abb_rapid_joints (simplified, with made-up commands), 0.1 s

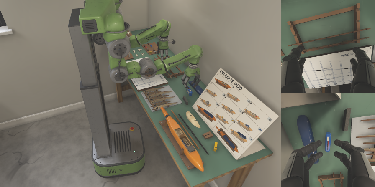R joints -8 -4 78 33 129 135 -50, 538 -130 70, 0 0 -100, -99 -14 0, 32, tips 18 -24 147, 18 24 147, -18 24 147, -18 -24 146. L joints -1 -40 93 64 70 -160 162, 418 190 103, 0 0 -100, 0 -100 0, 126, tips 18 74 147, 18 -74 147, -18 -74 147, -18 74 147. Torso joints 725. Base. Camera 68 -1234 998, 9 75 -65, 99 -14 -2
T_ROB_R: MoveAbsJ [-8.5,-4.1,77.9,32.7,129.2,135.4,-50.2], v10, fine, tool0;
T_ROB_R: g_MoveTo 31.8;
T_ROB_R: Set_thumb [18.0,-23.9,146.5];
T_ROB_R: Set_index [18.4,23.9,146.5];
T_ROB_R: Set_middle [-18.4,23.6,146.9];
T_ROB_R: Set_ring [-18.4,-23.5,146.1];
T_ROB_L: MoveAbsJ [-1.4,-39.9,92.7,64.3,70.3,-159.8,161.7], v10, fine, tool0;
T_ROB_L: g_MoveTo 126.1;
T_ROB_L: Set_thumb [18.4,74.0,146.6];
T_ROB_L: Set_index [18.4,-74.1,146.5];
T_ROB_L: Set_middle [-18.4,-74.1,146.5];
T_ROB_L: Set_ring [-18.4,74.1,146.5];
Set_torso [724.7];
Set_base [0.0,0.0,0.0];

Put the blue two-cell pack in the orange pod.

T_ROB_R: MoveAbsJ [-8.4,-4.2,77.6,32.9,129.3,135.3,-49.7], v20, fine, tool0;
T_ROB_R: g_MoveTo 31.5;
T_ROB_R: Set_thumb [18.0,-24.0,146.5];
T_ROB_R: Set_index [18.4,23.6,146.5];
T_ROB_R: Set_middle [-18.4,23.7,147.0];
T_ROB_R: Set_ring [-18.4,-23.6,146.1];
T_ROB_L: MoveAbsJ [-1.4,-39.8,92.6,64.2,70.3,-159.8,161.7], v10, fine, tool0;
Set_base [0.1,0.0,0.0];
